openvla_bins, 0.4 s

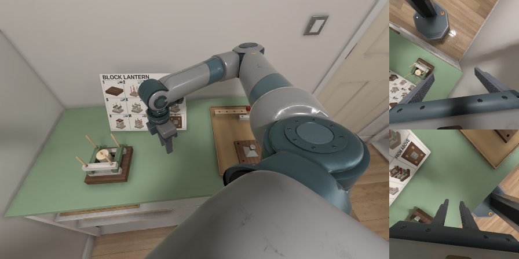R -112 68 648, 0 63 77, 59 63 -51, 35. L -566 103 230, 0 64 77, -70 55 -46, 128. Base. Head -46 50. Camera 1485, 0 -64 -77

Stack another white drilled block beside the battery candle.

203 121 152 128 107 104 69 128 128 128 128 128 128 255 128 128 128 128 128
